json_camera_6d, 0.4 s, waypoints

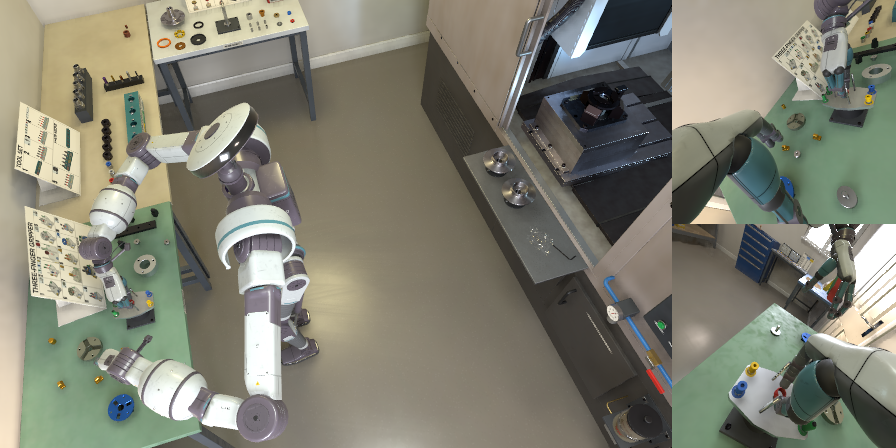R -792 294 1870, 5 54 84, 29 80 -53, 5, tips 21 41 153, 24 77 155, 9 55 80. L -702 485 1640, 4 54 84, 95 24 -20, 119, tips 21 14 152, 30 -130 154, 6 -130 154. Base. Camera 1805, -5 -53 -84
{"right": {"position": [-0.792, 0.294, 1.870], "rotation": [0.955, -0.270, 0.118, 0.291, 0.796, -0.531], "gripper": 0.005, "thumb": [0.021, 0.041, 0.153], "index": [0.024, 0.077, 0.155], "middle": [0.009, 0.055, 0.080]}, "left": {"position": [-0.702, 0.485, 1.640], "rotation": [0.313, -0.808, 0.499, 0.949, 0.243, -0.200], "gripper": 0.119, "thumb": [0.021, 0.014, 0.152], "index": [0.030, -0.130, 0.154], "middle": [0.006, -0.130, 0.154]}, "base": [0.000, 0.000, 0.000]}

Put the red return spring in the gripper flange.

{"right": {"position": [-0.792, 0.298, 1.875], "rotation": [0.952, -0.284, 0.114, 0.300, 0.794, -0.529], "gripper": 0.000, "thumb": [0.022, 0.046, 0.152], "index": [0.025, 0.071, 0.153], "middle": [0.009, 0.055, 0.080]}, "left": {"position": [-0.702, 0.485, 1.640], "rotation": [0.307, -0.810, 0.500, 0.951, 0.242, -0.193], "gripper": 0.119, "thumb": [0.021, 0.014, 0.152], "index": [0.030, -0.130, 0.154], "middle": [0.006, -0.130, 0.154]}, "base": [0.000, 0.000, 0.000]}
